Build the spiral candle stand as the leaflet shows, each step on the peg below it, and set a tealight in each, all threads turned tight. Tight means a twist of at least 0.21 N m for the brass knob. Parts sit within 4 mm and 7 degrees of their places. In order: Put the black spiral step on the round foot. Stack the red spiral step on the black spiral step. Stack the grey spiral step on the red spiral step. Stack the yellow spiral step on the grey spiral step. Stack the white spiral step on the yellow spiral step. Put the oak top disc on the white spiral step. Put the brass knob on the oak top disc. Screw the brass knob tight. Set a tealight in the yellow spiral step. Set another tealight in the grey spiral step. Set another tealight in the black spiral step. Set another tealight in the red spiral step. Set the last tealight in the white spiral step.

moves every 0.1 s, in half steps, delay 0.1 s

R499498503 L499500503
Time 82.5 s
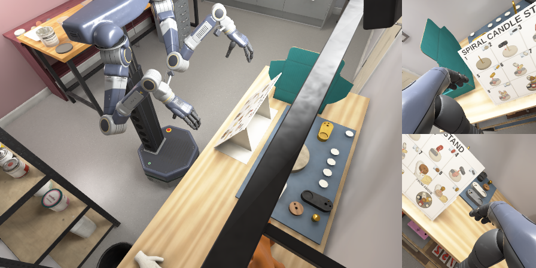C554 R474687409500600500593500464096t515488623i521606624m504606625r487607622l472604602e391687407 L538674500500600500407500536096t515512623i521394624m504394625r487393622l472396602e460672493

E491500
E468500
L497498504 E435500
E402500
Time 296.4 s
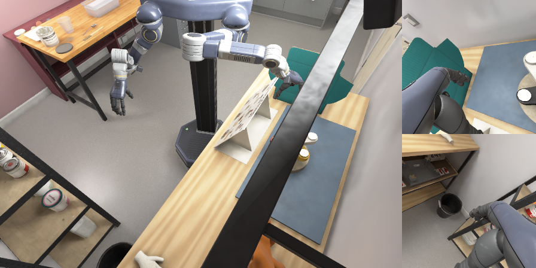C554 R394702450500600500478500402096t515488623i521606624m504606625r487607622l472604602e380702531 L589681436500600500402500483096t515512623i524394624m506394626r490460566l479461559e487622448

hold
hold
hold
hold
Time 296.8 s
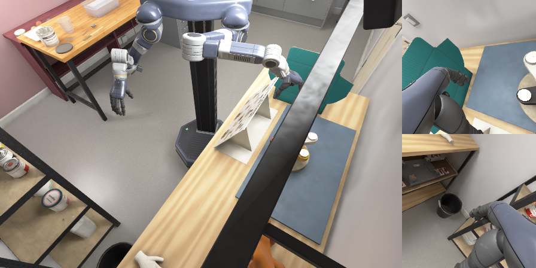C554 R394702451500600500478500402096t515488623i521606624m504606625r487607622l472604602e380702531 L589681436500600500402500482096t515512623i524394624m506394626r490460566l479461559e487622448

hold
hold
hold
hold
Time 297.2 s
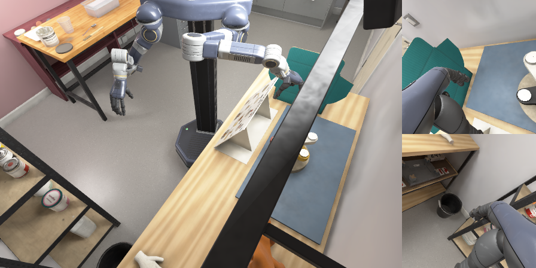C554 R394702451500600500478500402096t515488623i521606624m504606625r487607622l472604602e380702531 L589681436499600500402500482096t515512623i524394624m506394626r490460566l479461559e487622448

hold
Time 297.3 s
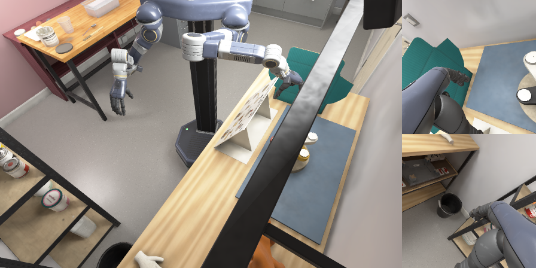C554 R394702451500600500478500402096t515488623i521606624m504606625r487607622l472604602e380702531 L589681436500600500402500482096t515512623i524394624m506394626r490460566l479461559e487622448

hold
hold
hold
hold
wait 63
done
